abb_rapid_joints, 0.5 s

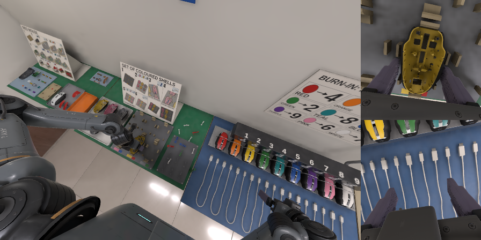R joints -16 -8 28 138 38 -106 -65, 296 -403 147, 34 0 -94, 0 -100 0, 94. L joints 73 76 -120 127 -52 -30 -49, 242 345 39, 1 0 -100, -1 -100 0, 76. Torso joints 505. Base. Head 25 66. Camera 214 25 795, 37 17 -91, 42 -91 0
T_ROB_R: MoveAbsJ [-16.0,-8.5,27.8,138.4,38.2,-106.2,-64.6], vmax, fine, tool0;
T_ROB_R: g_MoveTo 94.0;
T_ROB_L: MoveAbsJ [73.0,76.1,-119.7,127.3,-52.0,-29.5,-48.6], vmax, fine, tool0;
T_ROB_L: g_MoveTo 76.5;
Set_torso [504.9];
Set_base [0.0,0.0,0.0];
Set_head [25.0,65.9];

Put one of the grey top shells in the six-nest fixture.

T_ROB_L: MoveAbsJ [77.7,82.9,-115.0,123.3,-58.0,-20.9,-56.4], vmax, fine, tool0;
Set_base [0.0,0.1,0.0];
Set_head [24.8,65.9];
